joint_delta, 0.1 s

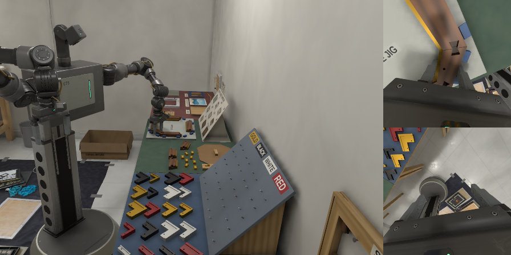R joints 147 45 -132 113 -78 34 147, 450 -375 1172, 0 0 -100, 0 -100 0, 110. L joints 76 98 -111 121 -58 -15 -84, 226 558 827, 0 0 -100, -20 -98 0, 46. Torso joints 757. Base. Camera 1412 -1010 1643, -47 80 -37, 85 52 5

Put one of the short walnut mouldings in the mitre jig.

L499498499500501499502510 B500500500
